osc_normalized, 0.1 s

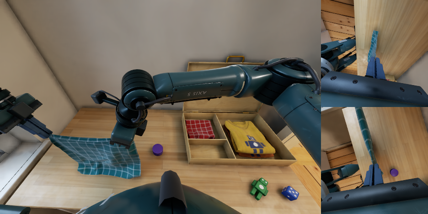R 310 137 1001, 6 37 -93, 100 -4 4, 2. L 314 390 1004, 0 -32 -95, 100 0 0, 2. Base. Head 4 42. Camera 113 6 1323, 74 5 -67, 7 -100 0

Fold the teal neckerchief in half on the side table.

[0.055, -0.001, -0.042, 0.000, 0.000, 0.000, 0.91, 0.059, -0.005, -0.048, 0.000, 0.000, 0.000, 0.90, 0.000, 0.000, 0.000, 0.000, 0.000]
